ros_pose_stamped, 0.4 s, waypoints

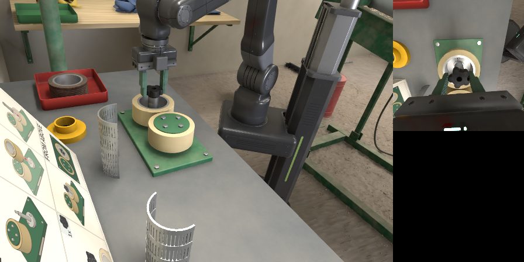R 379 334 120, 0 0 -100, -77 -64 0, 47. Camera 205 1061 494, 4 -83 -56, -99 -13 11
pose: {position: {x: 0.3794, y: 0.3341, z: 0.1200}, orientation: {x: 0.906, y: -0.424, z: 0.001, w: 0.002}}
gripper: {position: 0.0470}

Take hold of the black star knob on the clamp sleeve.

pose: {position: {x: 0.3794, y: 0.3332, z: 0.1194}, orientation: {x: 0.642, y: -0.767, z: 0.001, w: 0.003}}
gripper: {position: 0.0373}
